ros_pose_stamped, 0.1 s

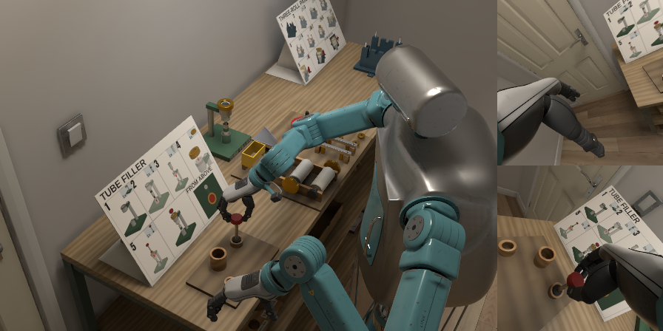R 487 -66 121, 0 1 -100, 100 3 0, 29, tips 16 25 124, 21 69 125, 4 69 125. L 431 369 284, 0 0 -100, -100 0 0, 96, tips 15 12 123, 21 -106 124, 4 -106 125. Base. Camera 379 1059 1248, 5 -77 -64, -100 -8 1
right_pose: {position: {x: 0.4871, y: -0.0661, z: 0.1209}, orientation: {x: -0.698, y: -0.716, z: -0.002, w: 0.002}}
right_gripper: {position: 0.0291}
right_thumb: {thumb_x: 0.0157, thumb_y: 0.0250, thumb_z: 0.1239}
right_index: {index_x: 0.0214, index_y: 0.0695, index_z: 0.1251}
right_middle: {middle_x: 0.0038, middle_y: 0.0687, middle_z: 0.1252}
left_pose: {position: {x: 0.4311, y: 0.3688, z: 0.2839}, orientation: {x: 0.707, y: -0.707, z: 0.000, w: 0.000}}
left_gripper: {position: 0.0960}
left_thumb: {thumb_x: 0.0151, thumb_y: 0.0120, thumb_z: 0.1231}
left_index: {index_x: 0.0212, index_y: -0.1056, index_z: 0.1242}
left_middle: {middle_x: 0.0041, middle_y: -0.1062, middle_z: 0.1253}
base: {forward: 0.0000, left: 0.0000, turn_left: 0.000}

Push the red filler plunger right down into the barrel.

right_pose: {position: {x: 0.4885, y: -0.0710, z: 0.1529}, orientation: {x: -0.698, y: -0.716, z: -0.002, w: 0.002}}
right_gripper: {position: 0.0141}
right_thumb: {thumb_x: 0.0165, thumb_y: 0.0395, thumb_z: 0.1211}
right_index: {index_x: 0.0203, index_y: 0.0595, index_z: 0.1231}
right_middle: {middle_x: 0.0040, middle_y: 0.0619, middle_z: 0.1233}
left_pose: {position: {x: 0.4311, y: 0.3688, z: 0.2840}, orientation: {x: 0.707, y: -0.707, z: 0.000, w: 0.000}}
base: {forward: 0.0002, left: -0.0001, turn_left: 0.000}
